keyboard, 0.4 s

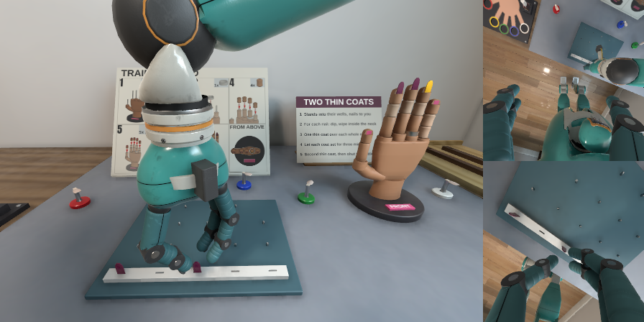R -55 204 184, 0 100 0, 76 0 65, 15, tips 0 -17 145, 12 15 146, -12 15 147. L -190 -145 101, 0 100 0, 94 0 34, 126, tips 0 75 145, 12 -74 147, -12 -74 147. Base. Head -20 24. Camera 260, 0 41 91, 100 0 0

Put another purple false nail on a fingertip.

R> d1 f7 w1
